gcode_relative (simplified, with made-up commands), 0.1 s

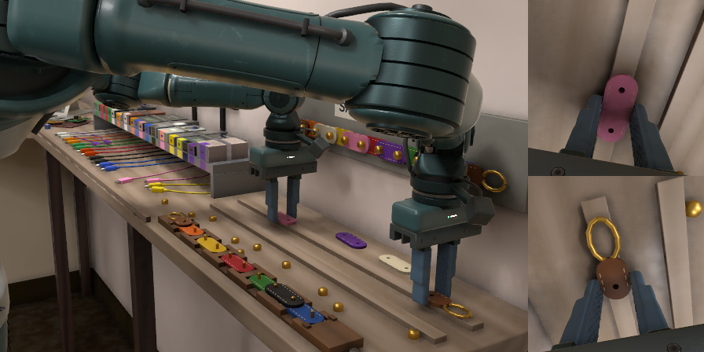R 522 -224 12, 0 0 -100, -100 -1 0, 28. L 520 143 13, -1 1 -100, -100 0 1, 28. Base. Camera -30 -771 359, 47 84 -25, 87 -49 0

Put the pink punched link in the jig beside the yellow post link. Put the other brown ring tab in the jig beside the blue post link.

T1 G91 G1 X-8.5 Y0.9 Z6.8 A0.0 B0.0 C0.0 S27.3
T2 G91 G1 X-7.6 Y-2.1 Z6.6 A0.0 B0.0 C0.0 S27.2
